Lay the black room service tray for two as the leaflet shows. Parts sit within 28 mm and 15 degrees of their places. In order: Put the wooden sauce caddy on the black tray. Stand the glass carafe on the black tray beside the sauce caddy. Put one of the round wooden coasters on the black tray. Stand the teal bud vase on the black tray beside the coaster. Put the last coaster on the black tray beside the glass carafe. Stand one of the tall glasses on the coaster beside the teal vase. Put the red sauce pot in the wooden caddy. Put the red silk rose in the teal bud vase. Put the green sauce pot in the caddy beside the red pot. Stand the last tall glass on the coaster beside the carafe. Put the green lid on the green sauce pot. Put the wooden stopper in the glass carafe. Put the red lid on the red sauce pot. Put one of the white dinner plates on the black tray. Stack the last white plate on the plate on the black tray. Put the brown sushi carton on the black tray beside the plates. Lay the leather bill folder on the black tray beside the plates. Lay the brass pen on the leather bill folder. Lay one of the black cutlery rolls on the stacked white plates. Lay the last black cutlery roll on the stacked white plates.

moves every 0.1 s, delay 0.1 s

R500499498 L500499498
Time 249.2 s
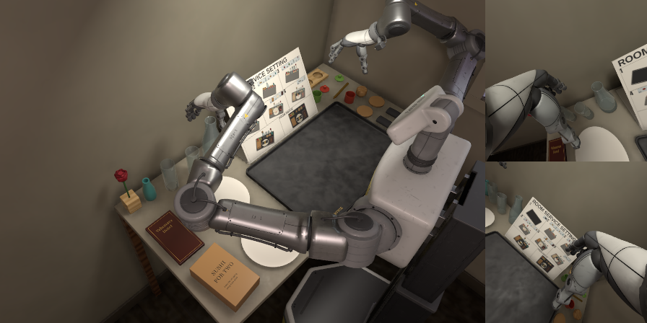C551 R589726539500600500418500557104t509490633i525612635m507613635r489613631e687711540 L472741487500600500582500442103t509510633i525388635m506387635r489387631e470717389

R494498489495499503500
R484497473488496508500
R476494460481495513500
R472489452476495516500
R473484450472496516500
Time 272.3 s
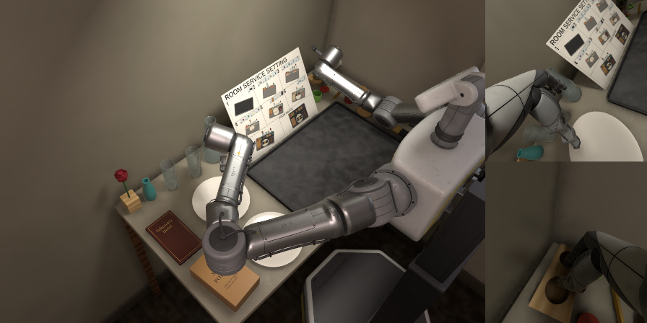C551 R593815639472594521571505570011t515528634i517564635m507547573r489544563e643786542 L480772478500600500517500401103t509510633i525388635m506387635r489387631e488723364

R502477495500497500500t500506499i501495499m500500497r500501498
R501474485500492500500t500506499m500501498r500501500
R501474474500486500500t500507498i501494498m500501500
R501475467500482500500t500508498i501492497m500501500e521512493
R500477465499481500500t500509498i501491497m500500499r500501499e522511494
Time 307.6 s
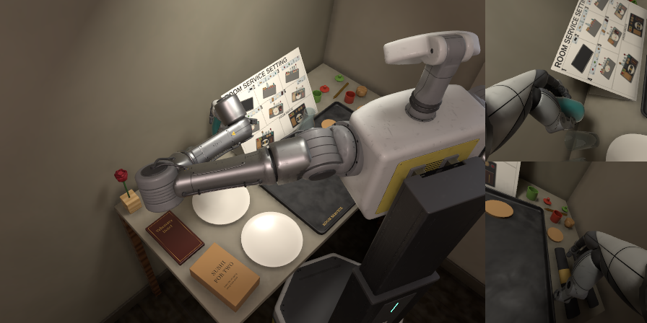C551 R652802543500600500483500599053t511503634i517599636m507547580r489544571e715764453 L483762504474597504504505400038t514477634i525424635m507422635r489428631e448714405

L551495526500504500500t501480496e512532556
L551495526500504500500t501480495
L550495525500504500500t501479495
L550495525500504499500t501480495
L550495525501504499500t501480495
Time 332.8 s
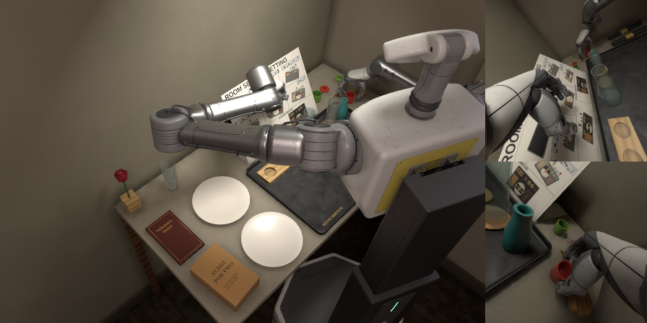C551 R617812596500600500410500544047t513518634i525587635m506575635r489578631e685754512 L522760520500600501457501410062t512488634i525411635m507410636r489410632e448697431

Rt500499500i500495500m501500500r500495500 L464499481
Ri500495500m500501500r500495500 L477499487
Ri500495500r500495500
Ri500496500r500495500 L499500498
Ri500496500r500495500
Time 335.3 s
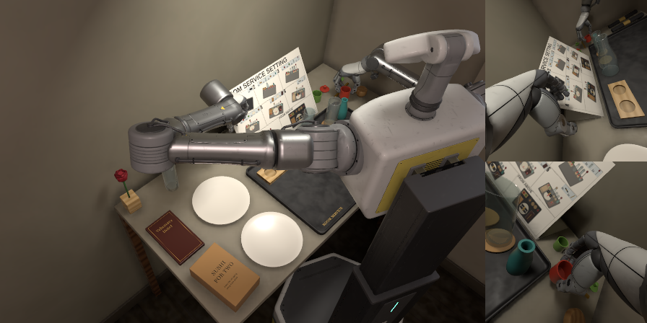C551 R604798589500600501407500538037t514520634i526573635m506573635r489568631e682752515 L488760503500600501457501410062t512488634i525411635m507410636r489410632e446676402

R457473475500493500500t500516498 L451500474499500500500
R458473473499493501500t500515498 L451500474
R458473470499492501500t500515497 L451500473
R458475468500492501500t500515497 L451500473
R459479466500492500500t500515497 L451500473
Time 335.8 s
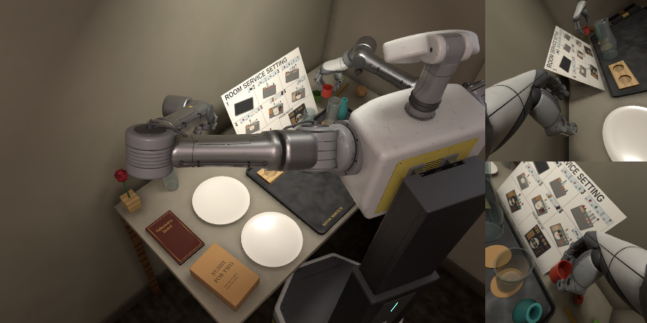C551 R580784576500600500403500525037t514521634i525574635m506574636r489568631e672751520 L461761490500600500457501410062t512488634i525411635m507410636r489410632e450666391

R459482464500492500500t500515497e471503504 L452499473
R460484463499492500500t500515497 L452499473
R462485461499492500500t500513498i499491498m500495498 L452499474
R464484459500492501500t499510498i500492498m500496498 L452500474
R465484457500492501500t499510498 L452500473
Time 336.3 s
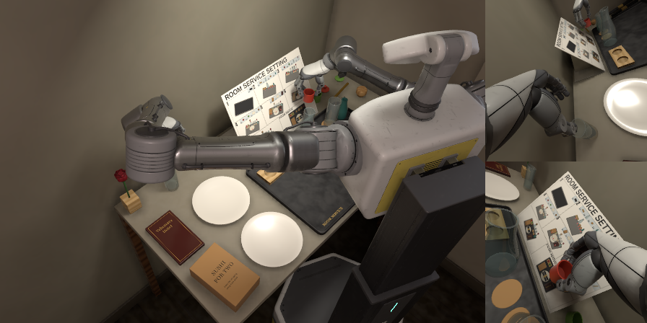C551 R559775557501600500401501511037t514521634i525574635m506574636r489568631e658752521 L435761476500600500457500410062t512488634i525411635m507410636r489410632e451664387

R467485456500492500500t499511498i499492498m500496499 L452500473
R469487454499492500500t499511498i499493498 L453499474
R470491453499492501500t499513498 L455500475
R473501453500492501500t499512498 L460499478e494512513
R475513453500493500500t499512498i499494499 L466499481
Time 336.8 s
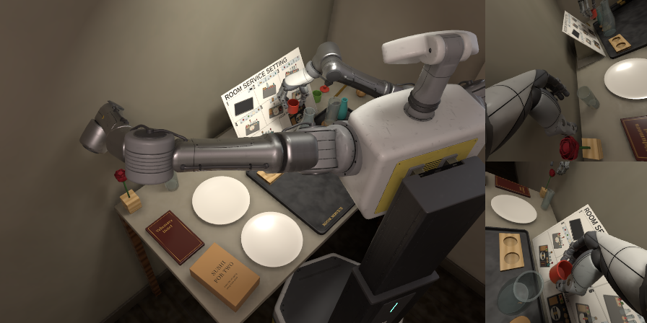C551 R541770533500600500400500497037t514520634i525573635m506573635r489568631e644754519 L410762463500600500457500410062t512488634i525411635m507410636r489410632e449668390

R479525455499493500500t499511498 L473498486m499500500
R482533458499493500500t499511498 L481500488
R485537460500494501500t499512498i499492498e492511487 L489499493
R486537460500495501500t499512498e494509489 L497499497
R488536461500495501500t499513498
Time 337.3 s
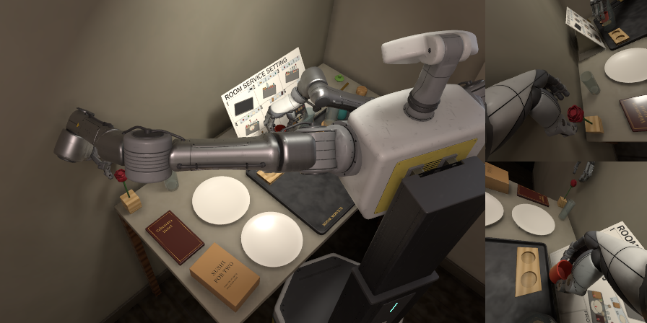C551 R531785511501600500401501485037t514520634i525574635m506573636r489568631e638760512 L398762457500600500457500410062t512488634i525411635m506410636r489410632e448672394

R489534464500495501500t499515498i499491498m500495499
R491528469500495500500t499516497
R493523473500496500500t499515497m500495498
R495517479500497501500t499515497
R497514484t499510498i499493498m500496498
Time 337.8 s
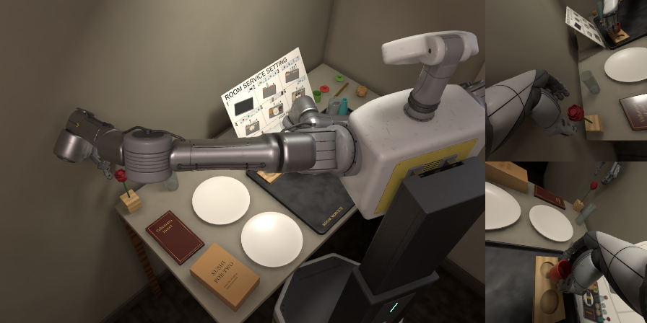C551 R525801495501600500403501477037t514521634i526574635m506573636r489568631e635766503 L398762457500600500457500410062t512488634i525411635m506410636r489410632e448672394

R499507491t499510498m500496499
Rt499511498
Rt499511498
Rt499511498
Rt499511499
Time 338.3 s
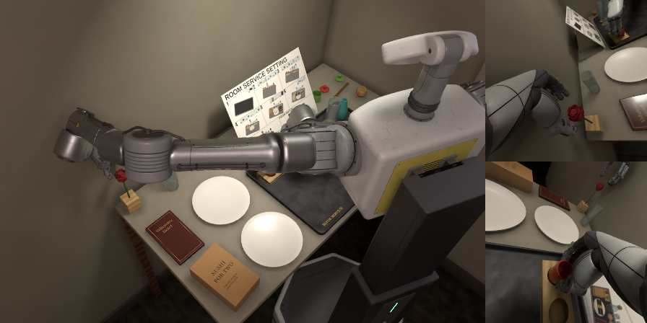C551 R524804492500600500403500476037t514520634i526573635m506573636r489568631e634767501 L398762457500600500457500410062t512488634i525411635m506410636r489410632e448672394

Rt499511499
Rt499512499
Rt499512498i499494499m500497499
Rt499512498
Rt499512498
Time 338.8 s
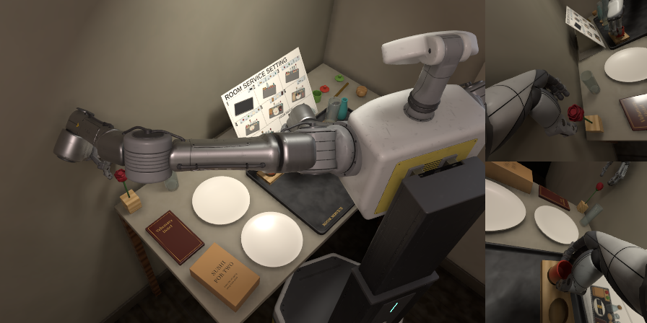C551 R524804492500600500403500476037t514520634i526574635m506574636r489568631e634767502 L398762457500600500457500410062t512488634i525411635m506410636r489410632e448672394

Rt499511498i499493498m500496499
R501499499500499500500t499511498
Rt499511498 L502498499
R501499500500500500500t499511498
Rt499511498 L502498500
Rt499511498 L502498500
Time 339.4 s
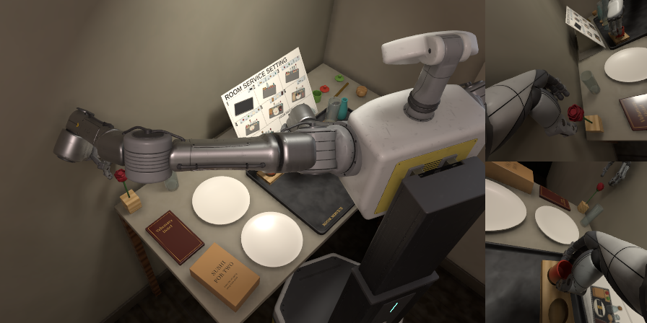C551 R524804492500600500403500476037t514520634i525573635m506573636r489568631e634767502 L398762457500600500457500410062t512488634i525411635m506410636r489410632e448671393

Rt499511498
Rt499511498
R501499499t499511498
R500501499t499511498
R499504499t499511498
R500507500t499511498
R501509500t499511498
R502510500t499511498
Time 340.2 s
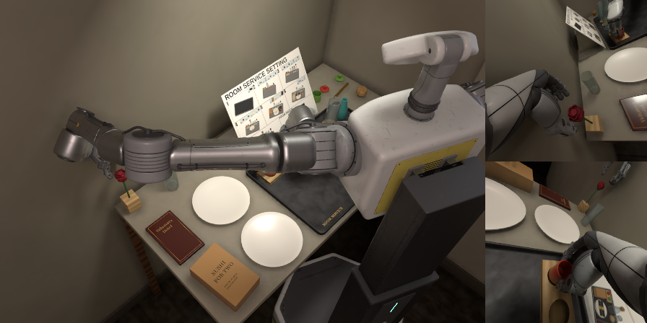C551 R523806492500600500403500475037t514520634i525573635m506573636r489568631e634767501 L398762457500600500457500410062t512488634i525411635m506410636r489410632e448671393

R502507499t499511499
R501503499t499511499
Rt499511498
Rt499512498i499494499
Rt499512498
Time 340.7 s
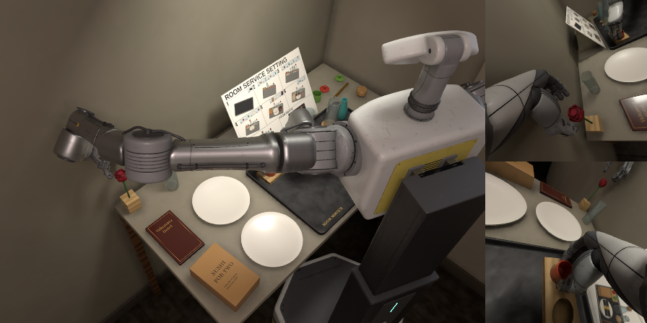C551 R523809492500600500403500475037t514520634i525573635m506573636r489568631e634768500 L398762457500600500457500410062t512488634i525411635m506410636r489410632e448671393

Rt499506499i499496499m500498499 L502503499t501497500i500503500m500504500r500503500
R502500499t500501500i500499500m500499500 L501512499t501495500i500505500m500505500r500505500
R501501499t500499500i500500499m500501500r500501500 L501520500t501495500i500505500m500505500
Ri500501500 L501522500t501496500i500505500m500506500r500505500
R501494500t500499500i500501500m500501500r500502500 L501519500t501496500i500505500m500506500r500505500
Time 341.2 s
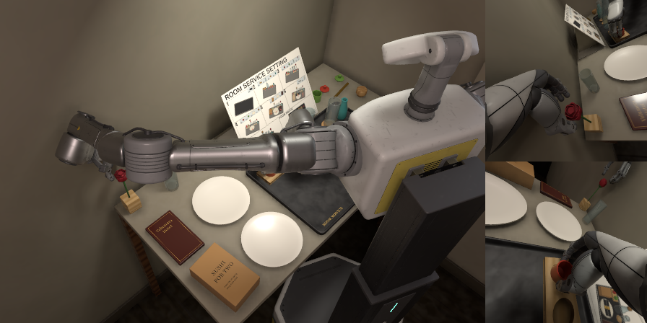C551 R523809492500600500403500476040t513518634i525574635m506574636r489568631e634768500 L398768457500600500457500410052t513484634i525415635m506415636r489415632e447676396

R502481500t500499500i500502500m500502500r500502500 L501514499t501496500i500505500m500506500r500505500
R506475499500501500500t499496500i500504500m500505500r500505500 L502509499t501496500i500505500m500506500r500505500
R515482497500504500500t499494500i500509500m500511500r500511500 Lt501496500i500505500m500506500r500506500
R518492497500504500500t499496499i500509500r500514500 Lt501496500i500505500m500506499r500506500
R512498498t500499500r500512500 Lt501496500i500505500m500506499r499506500
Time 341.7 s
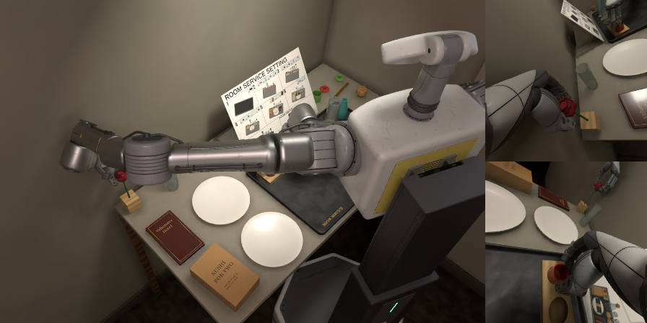C551 R527802491500600500402500479052t513514634i525581635m506583636r489577631e638768501 L398774458500600500457500410037t514478634i525423635m506425636r489423632e447678397

R504499499500501500500t500502500r500507500 Lt501496500i500505500m500505500r499506500
Ri499501500 Lt501496500i500505500m500504500r500506500
Lt500501500i500505500m500499500r500506500
Rt500501500 Lt500497500i500501500m500501500
Lt501492499i500502499m500502499
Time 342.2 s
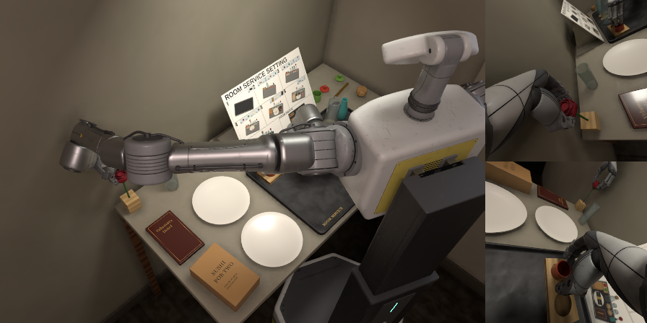C551 R528802491500600500402500480055t513515634i525586635m506586636r489586631e638769501 L398774457500600500457500410031t514476634i525429636m506429635r489432632e447678397

Lt501492499
Lt500495499m500501499
Lt500496499i499503499m500502499
Lt500496499
Lt500494499i499505499m500503500r500502500
Lt500494499
R506499499500501500500 L502493500t500494499
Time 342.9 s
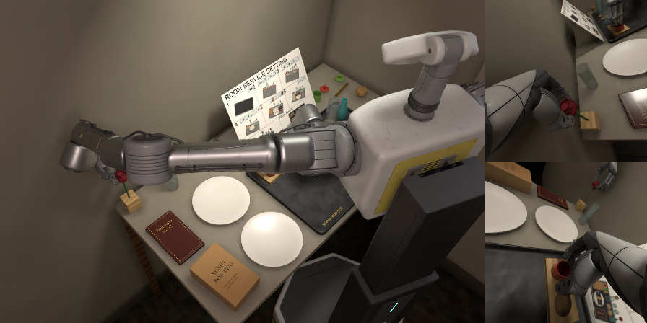C551 R528802491500600500402500480054t513515634i525586635m506586636r489586631e638769501 L398774457500600500457500410028t515474634i524429635m506430635r488435632e447678397

R515497498500504500500 L502483499t500493499
R529495497500507500500 L502469499t500493499
R545495496500511500500 L502454499t500493499m500503499
R555496496500515500500 L508449503t500493499i500505499
R558498498500517500500 L522456510t500493499
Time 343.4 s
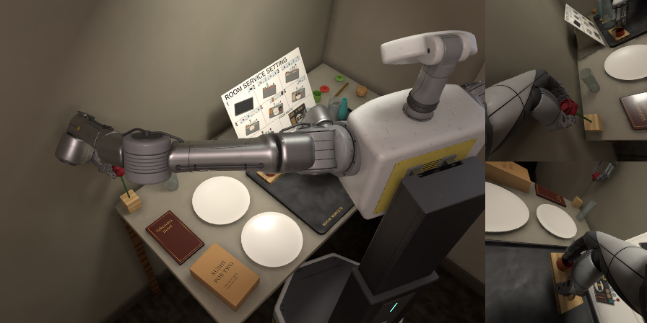C551 R542800490500600500400500492054t513515634i525586635m506586636r489587631e654774494 L398760458500600500457500410026t515473634i524430635m506431635r488436632e449669392

R558500500500517500500 L533465517t500493498
R558502503500517499500 L539469521t500493498
R557502507500518499500 L543470523t500493498
R557502510500519499500 L544470523t500493499
R556502513500519499500 L546473523t500492499
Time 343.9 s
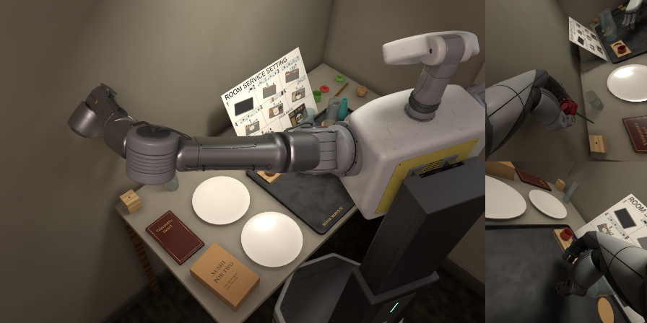C551 R571800492499600500403499524054t513515634i525586635m506586636r489587631e682776478 L416742467499600499457499410025t515472634i525430635m506431635r488436632e454658384

R555502516500519499500 L548479524t500492499i499505499m500503499r500501500
R553502521501520499500 L550486526t500492498m500504499
R550502525501520499500 L550492527t500492498i499506499
R547502528500520499500 L550496527t499492498
R544502531500520500500 L550498527t499492499
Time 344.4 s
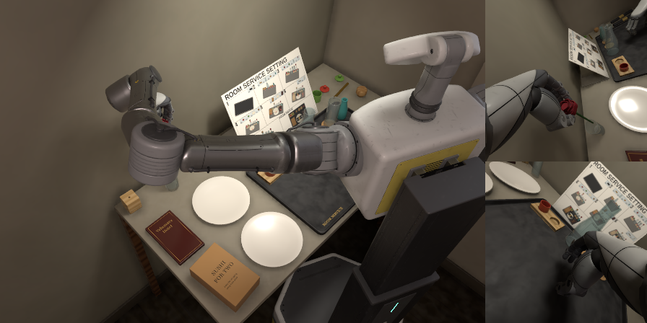C551 R598801502500600500417500556054t513515634i525586635m506586636r489587631e702771464 L441734481499600499457499410024t515472634i525431636m506432635r488436632e455656383

R542502535501520500500 L551498527t499492498
R540502538501519499500 L552498527t499492498
R537502542501520499500 L552498527t499492498
R534502545501520499500 L552498527t499492498e490513522
R531501548501520500500 L551498527t499492498
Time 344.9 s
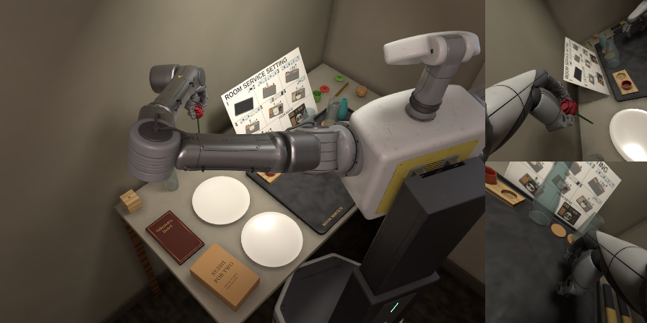C551 R618802521500600500441500581054t513515634i525586635m506586636r489587631e709768460 L467734495500600499457499410024t515472634i525431636m506432635r488436632e451662390

R528501550501519500500 L552497527t499492498
R525502552501518500500 L551499526t499492498
R522501553500518499500 L551498526t499492498
R519501554500518499500 L551498527t499492498e493522544
R515501555501517500500 L551498527t499492498
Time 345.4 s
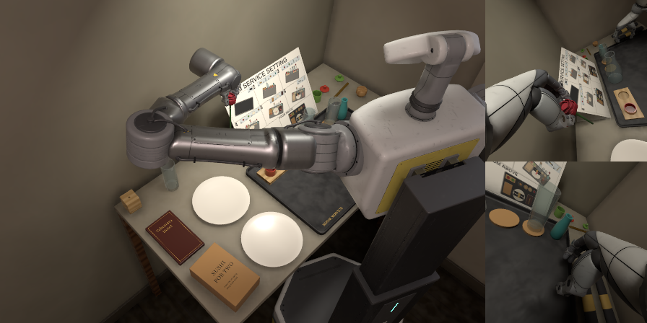C551 R631803548500600499471501596054t513515634i525586635m506586636r489587631e704769469 L493733509500600499457499410024t515472634i525431636m506432635r488436632e446672410

R513501553501516500500e481502531 L551498527t499492498
R511500549501514500500 L551498526t499492498
R509499543501512499500 L551498525t498492498
R506499535501510500500 L551497525t498492498
R503499525501507500500 L551498526t498492498
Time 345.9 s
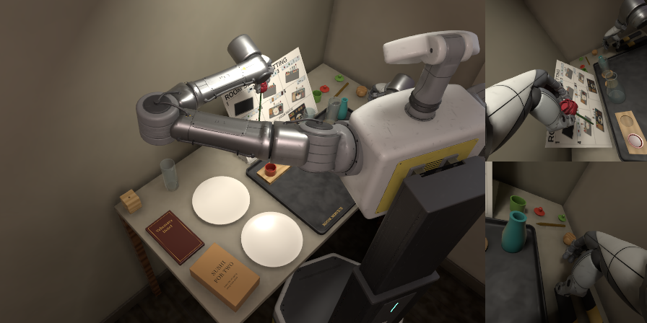C551 R637804573500600499496501600054t513515634i525586635m506586636r489587631e695769483 L519733524500600499457499410024t515472634i525431636m506432635r488436632e449684439

R502500512 L550498526t498492498
R501499503 L550498526t498492498e526511557
L551497525t498492498e529508554
L551497525t498492498e533509552
L551498526t498492498e537508550
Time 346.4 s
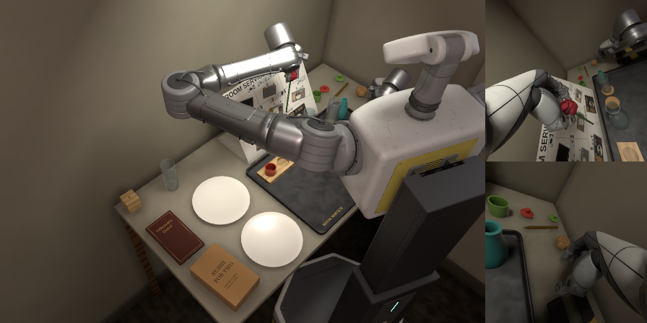C551 R638804578500600500500500600054t513515634i525586635m506586636r489587631e694769485 L546732538500600499457499410024t515472634i525431636m506432635r488436632e463690468

L550498526t498492498e537506545
L549499526t498492498e541504543
L549498526t498492498e542504539
L549497526t498492498e544502536
L549500525t498492498e546503533
